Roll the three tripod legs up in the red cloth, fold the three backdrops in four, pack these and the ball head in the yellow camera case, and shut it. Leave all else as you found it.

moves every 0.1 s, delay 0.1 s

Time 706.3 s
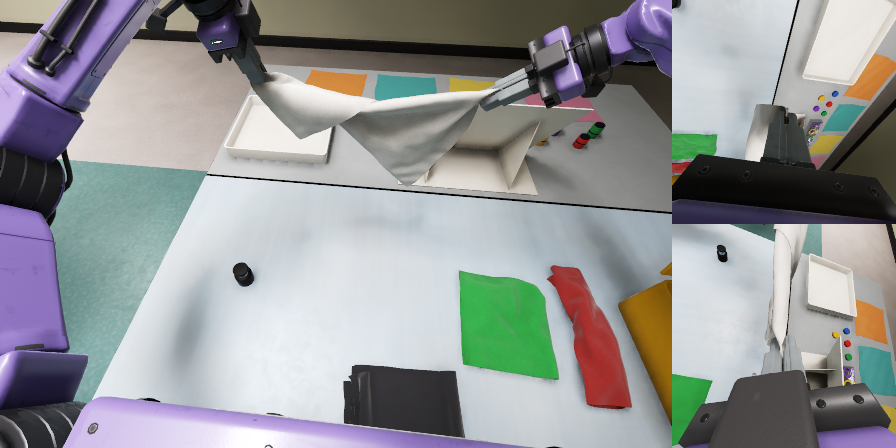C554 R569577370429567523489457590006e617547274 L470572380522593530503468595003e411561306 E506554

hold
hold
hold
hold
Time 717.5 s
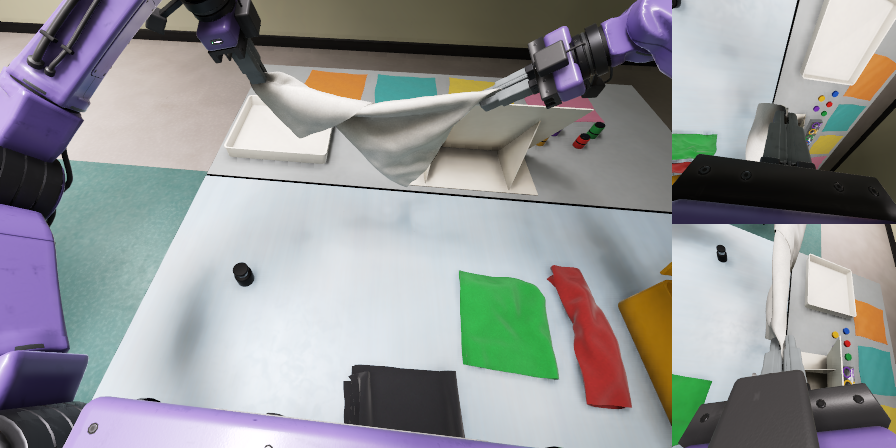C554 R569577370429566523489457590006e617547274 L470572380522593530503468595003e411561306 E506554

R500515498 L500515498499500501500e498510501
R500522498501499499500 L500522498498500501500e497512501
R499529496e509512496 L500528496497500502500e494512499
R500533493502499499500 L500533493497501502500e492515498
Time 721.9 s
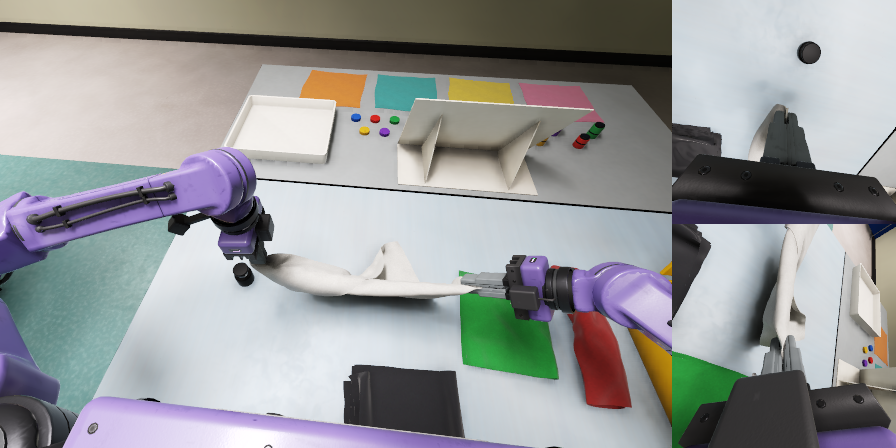C554 R565632309431563536473432568006e636583213 L467627319503600503502497600003e387578289 E506554

hold
R500500500
hold
hold
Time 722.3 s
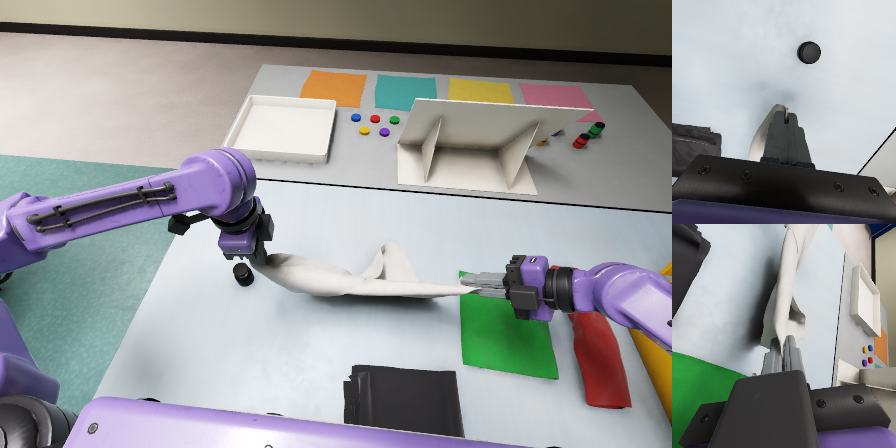C554 R565632309431563536473432568006e636583213 L467627319503600503502497600003e387578289 E506554

hold
hold
hold
hold
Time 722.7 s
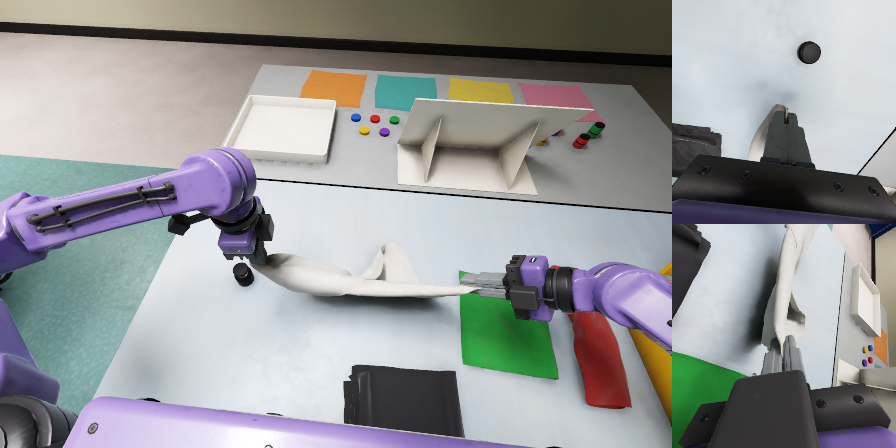C554 R565632309431563536473432568006e636583213 L467627319503600503502497600003e387578289 E506554

hold
hold
hold
hold
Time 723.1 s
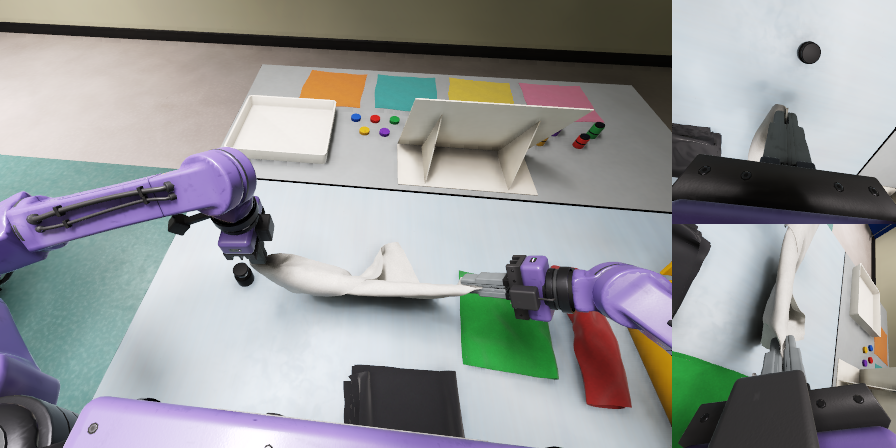C554 R565632309431563536473432568006e636583213 L467627319503600503502497600003e387578289 E506554

hold
hold
hold
hold
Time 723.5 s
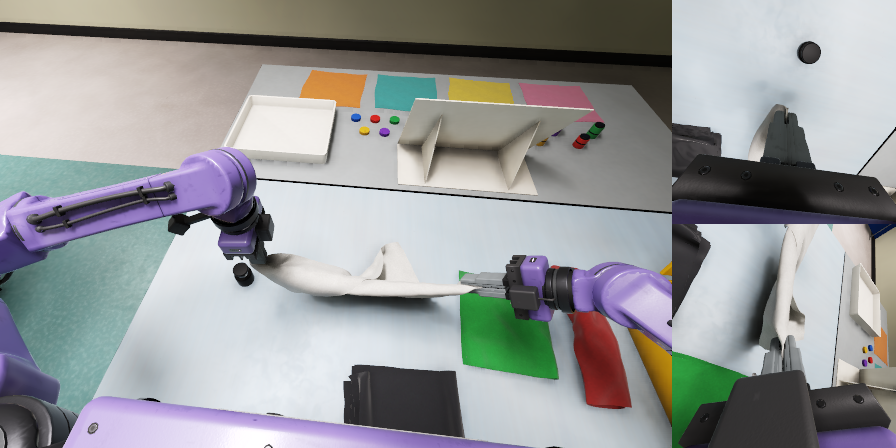C554 R565632309431563536473431568006e636583213 L467627319503600503502497600003e387578289 E506554

hold
hold
hold
hold
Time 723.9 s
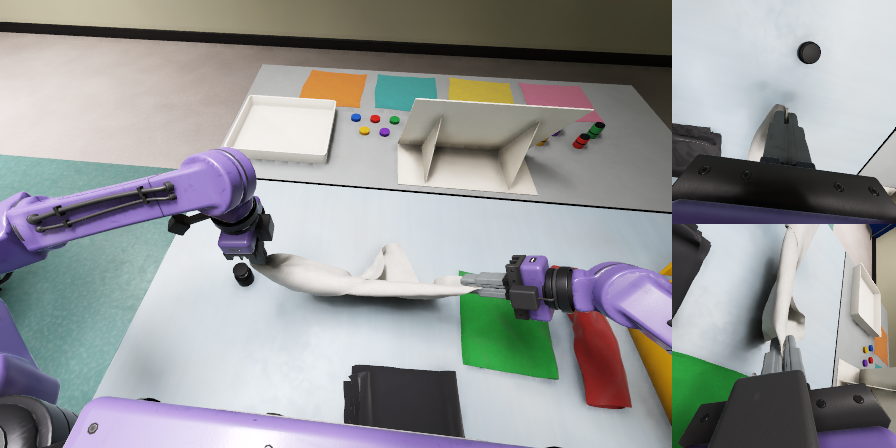C554 R565632309431563536473432568006e636583213 L467627319503600503502497600003e387578289 E506554

hold
hold
hold
hold
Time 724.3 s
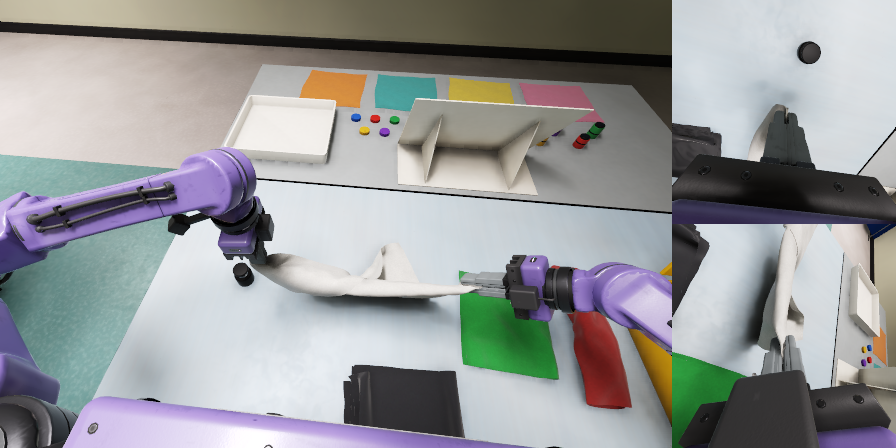C554 R565632309431562537473431567006e636584213 L467627319503600503502497600003e387578289 E506554

hold
hold
hold
hold
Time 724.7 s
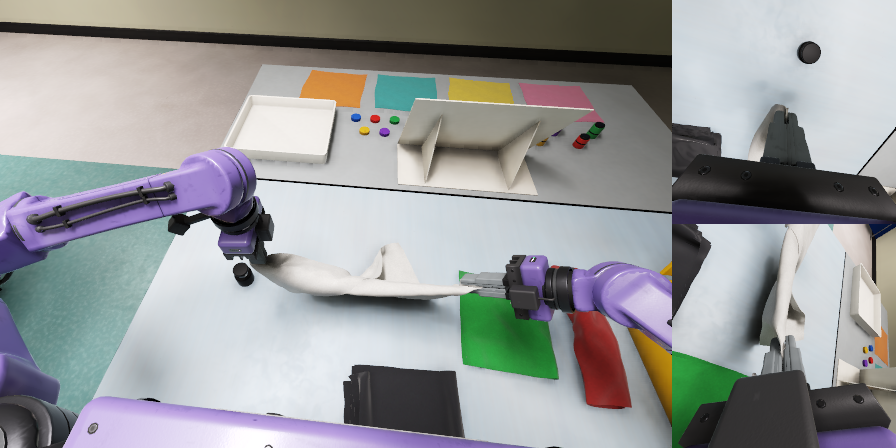C554 R565632309431563536473432568006e636583213 L467627319503600503502497600003e387578289 E506554

hold
hold
hold
hold
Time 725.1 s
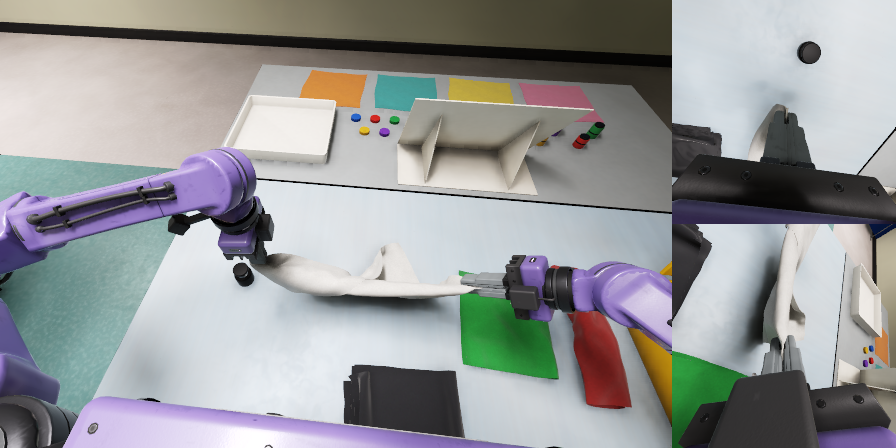C554 R565632309431563536473432568006e636583213 L467627319503600503502497600003e387578289 E506554

hold
hold
hold
hold
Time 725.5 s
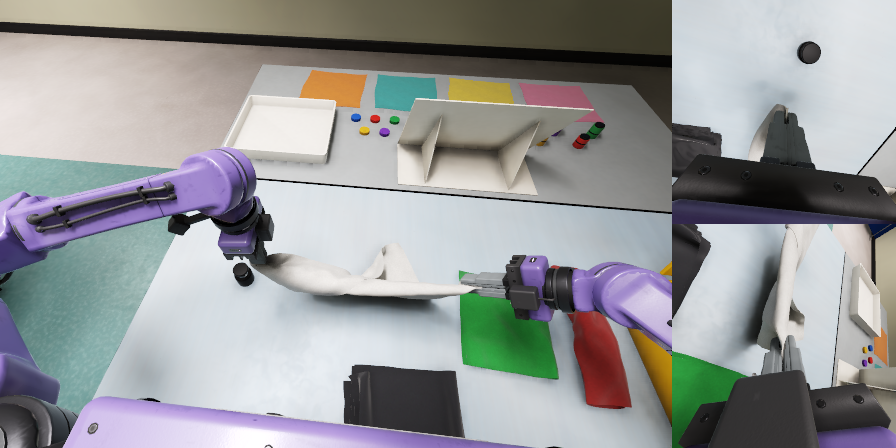C554 R565632309431563536473431568006e636583213 L467627319503600503502497600003e387578289 E506554

hold
hold
hold
hold
